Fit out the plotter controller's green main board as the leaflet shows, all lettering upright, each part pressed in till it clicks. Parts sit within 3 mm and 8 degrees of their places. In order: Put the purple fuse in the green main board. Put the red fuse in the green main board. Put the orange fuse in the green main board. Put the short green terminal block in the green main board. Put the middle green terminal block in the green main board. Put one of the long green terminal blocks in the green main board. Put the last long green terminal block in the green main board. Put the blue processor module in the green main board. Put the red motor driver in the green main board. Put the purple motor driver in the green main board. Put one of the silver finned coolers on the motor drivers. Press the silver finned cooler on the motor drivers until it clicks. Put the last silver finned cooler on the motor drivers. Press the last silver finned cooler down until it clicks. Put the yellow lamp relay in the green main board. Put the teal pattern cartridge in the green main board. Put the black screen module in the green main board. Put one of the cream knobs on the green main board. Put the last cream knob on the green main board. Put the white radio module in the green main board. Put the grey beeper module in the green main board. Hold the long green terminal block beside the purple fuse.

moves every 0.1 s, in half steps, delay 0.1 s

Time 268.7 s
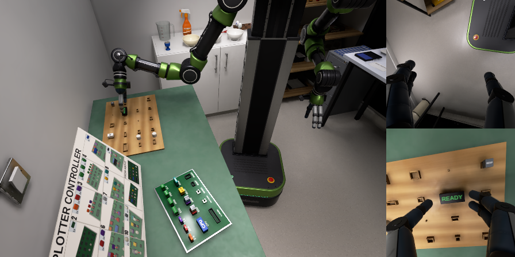C544 R400668477487599495481502598069t500456645i512542646m488542647e488631495 L641688457495593464513537592126t500575645i512426647m488426647e653615545

R502512498
hold
R502502500
hold
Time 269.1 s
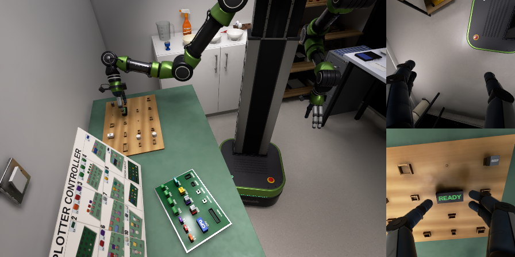C544 R400670477499600502478498598069t500456645i512542646m488542647e481627494 L641688457495593464513537592126t500575645i512426647m488426647e653615545

hold
hold
hold
R504498497
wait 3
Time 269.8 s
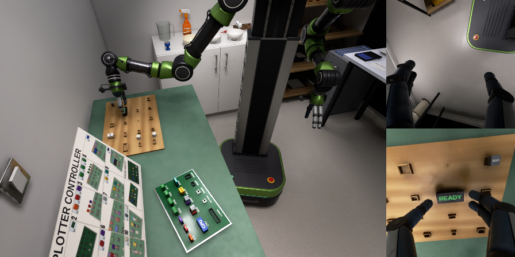C544 R400670477499600502478498598069t500456645i512542646m488542647e482627493 L641688457495593464513537592126t500575645i512426647m488426647e653615545

hold
R502508500
R504518499500502500500
R504526499
R504526499
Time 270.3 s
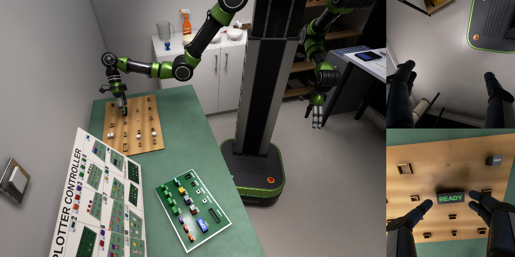C544 R400672477499600502478498598069t500456645i512542646m488542647e482628493 L641688457495593464513537592126t500575645i512426647m488426647e653615545

R502520500
R502514500
R500508500
hold
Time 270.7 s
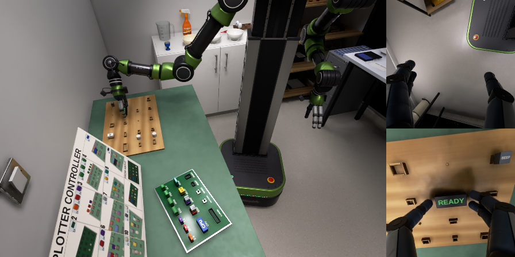C544 R400675477500600502479498598069t500456645i512542646m488542647e482628493 L641688457495593464513537592126t500575645i512426647m488426647e653615545

hold
R502500500
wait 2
R502498502t500505500i500495500m500495500
hold
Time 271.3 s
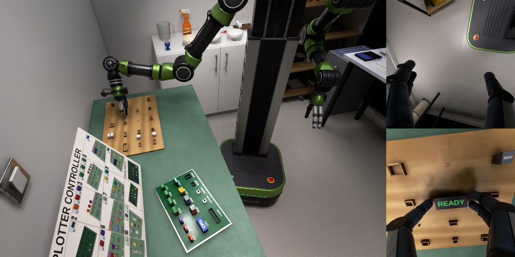C544 R400676477499600502479498598069t500456645i512542646m488542647e483628493 L641688457495593464513537592126t500575645i512426647m488426647e653615545

Rt500505500i500495500m500495500
Rt500505500i500495500m500495500
Rt500505500i500495500m500495500
Rt500500501i500495500m500499500
Rt500514498i500490499m500490499
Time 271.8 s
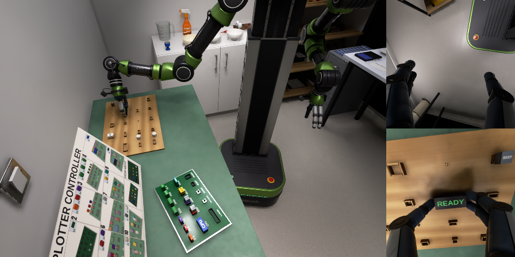C544 R400676477499600502479498598058t500462646i512536647m488536647e483628493 L641688457495593464513537592126t500575645i512426647m488426647e653615545

Rt500529491i500480495m500479495
R500500500t500540484i500471492m500470491
Ri500470491m500470491
Ri500467490m500467490
hold
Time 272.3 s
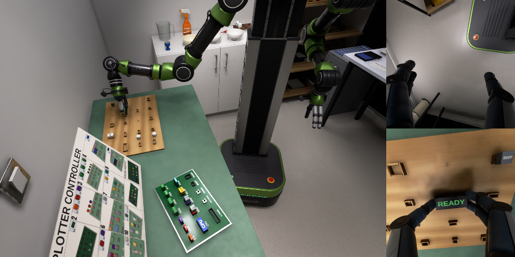C544 R400676477499600502479498598053t500466644i512536646m488536647e482628493 L641688457495593464513537592126t500575645i512426647m488426647e653615545

R502490502501500504500
R504476501500500512500
R509456494500504522500
R517434484500508533500
R537426460502512538500
